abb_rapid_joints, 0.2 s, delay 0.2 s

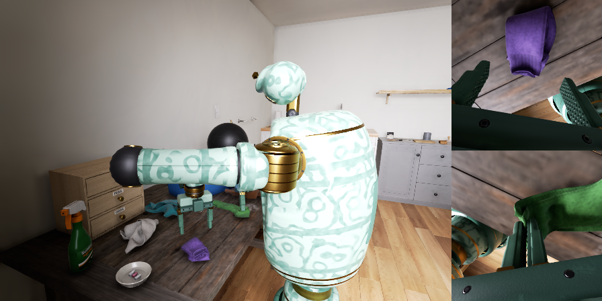R joints 76 66 -92 127 108 -82 48, 332 -225 58, -19 25 -95, 52 -79 -31, 4. L joints 102 31 -108 123 109 -89 77, 381 99 111, -1 -1 -100, -66 -75 1, 90. Torso joints 277. Base. Camera -47 774 539, 41 -89 -19, -91 -42 0
T_ROB_R: MoveAbsJ [75.9,65.9,-92.1,126.5,108.2,-81.9,48.4], vmax, fine, tool0;
T_ROB_R: g_MoveTo 4.1;
T_ROB_L: MoveAbsJ [102.1,31.1,-107.7,122.6,108.8,-88.6,76.5], vmax, fine, tool0;
T_ROB_L: g_MoveTo 89.8;
Set_torso [277.3];
Set_base [0.0,0.0,0.0];

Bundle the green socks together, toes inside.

T_ROB_R: MoveAbsJ [72.8,68.7,-88.9,112.8,128.9,-80.6,24.7], vmax, fine, tool0;
T_ROB_R: g_MoveTo 4.6;
Set_base [0.0,-0.1,0.0];
